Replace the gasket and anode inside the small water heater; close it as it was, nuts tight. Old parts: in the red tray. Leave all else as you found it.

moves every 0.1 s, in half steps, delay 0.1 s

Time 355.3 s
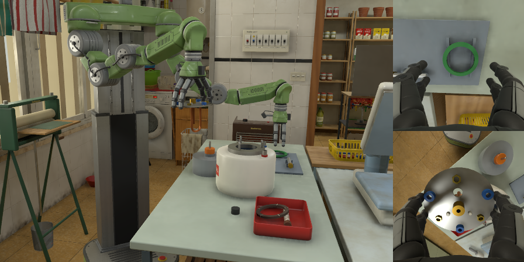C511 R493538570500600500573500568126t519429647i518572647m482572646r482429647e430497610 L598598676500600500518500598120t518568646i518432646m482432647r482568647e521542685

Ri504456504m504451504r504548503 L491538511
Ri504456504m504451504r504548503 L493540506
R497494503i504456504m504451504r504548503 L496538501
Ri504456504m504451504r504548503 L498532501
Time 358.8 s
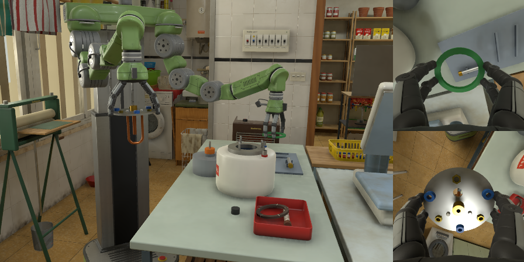C511 R441538523500600500597500525126t519429647i518572647m482572647r482429647e404497588 L579575627500600500556499583087t519554647i518451647m482451647r482554647e514534662

R394494459498524501500i504456504m504450504r504547503 L432442412500524500500
R402494466500522500500i504456504m504450504r504547503e460506477 L424454412500524500500
R420494476500516500500i504456504m504450504r504547503e467506479 L415468411498526501500
R439494485498512501500i504456504m504450504r504547503 L412482414498526501500
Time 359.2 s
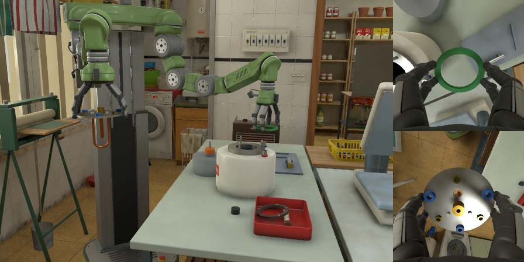C511 R420538514501600500600499508126t519429647i518572647m482572647r482429647e395498584 L564564607500600500570499572087t518554647i518451647m482451647r482554647e507527653

R467494493498508501500i504456504m504450504r504547503 L407492419501528502500
R488494502i504456504m504450504r504547503 L402494423501528502500
Ri504456504m504450504r504547503 L399494428498528501500
R502494506i504456504m504450504r504547503 L397494433498528501500
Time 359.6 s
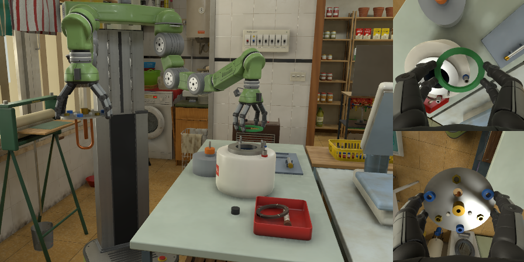C511 R413538511501600500600499504126t519429647i518572647m482572647r482429647e393498584 L544563588500600501583499556087t518554647i518451647m482451647r482554647e497526645

Ri504456504m504450504r504547503 L392494440498528501500r500479499
Ri504456504m504450504r504547503 L388496446499526502500
Ri504456504m504450504r504547503 L383494451499526502500
Ri504456504m504450504r504547503 L384494455498528501500
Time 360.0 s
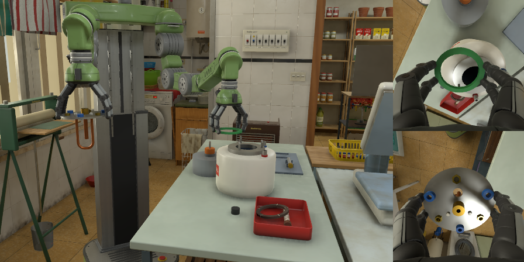C511 R414538512500600500600500504126t519429647i518572647m482572647r482429647e393499584 L523562576500600500592500540087t518554647i518451647m482451647r482553647e490526641

Ri504456504m504450504r504547503 L392494465500526500500
Ri504456504m504450504r504547503 L403496475501522502500
Ri504456504m504450504r504547503 L420496484499518502500
Ri504456504m504450504r504547503 L441496490498514501500
